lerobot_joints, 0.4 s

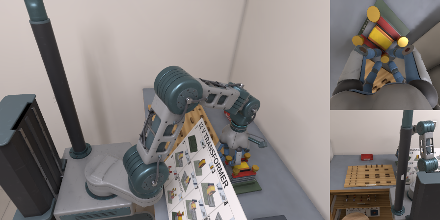R joints 33 -51 14 109 0 58 -159, 539 23 100, 0 0 -100, -100 5 0, 33, tips 0 -26 157, 26 0 157, 0 26 157, -26 0 157. Torso joints 575. Base. Camera 186 -508 764, 13 79 -60, 99 -15 2
{"j1.pos": 32.6, "j2.pos": -51.1, "j3.pos": 13.6, "j4.pos": 108.7, "j5.pos": 0.4, "j6.pos": 57.9, "j7.pos": -158.9, "grip.pos": 21, "thumb_x.pos": 0.0, "thumb_y.pos": -25.8, "thumb_z.pos": 157.4, "index_x.pos": 26.4, "index_y.pos": 0.0, "index_z.pos": 157.1, "middle_x.pos": 0.0, "middle_y.pos": 26.1, "middle_z.pos": 157.1, "ring_x.pos": -26.4, "ring_y.pos": 0.0, "ring_z.pos": 157.4, "t1.pos": 575.4, "forward.pos": 0.0, "left.pos": 0.0, "turn_left.pos": 0.0}

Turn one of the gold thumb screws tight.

{"j1.pos": 31.8, "j2.pos": -50.0, "j3.pos": 13.2, "j4.pos": 109.1, "j5.pos": 0.3, "j6.pos": 57.7, "j7.pos": -151.3, "grip.pos": 3, "thumb_x.pos": 0.0, "thumb_y.pos": -13.8, "thumb_z.pos": 157.4, "index_x.pos": 15.4, "index_y.pos": 0.0, "index_z.pos": 157.1, "middle_x.pos": 0.0, "middle_y.pos": 15.1, "middle_z.pos": 157.1, "ring_x.pos": -14.4, "ring_y.pos": 0.0, "ring_z.pos": 157.4, "t1.pos": 575.4, "forward.pos": 0.1, "left.pos": 0.0, "turn_left.pos": 0.0}
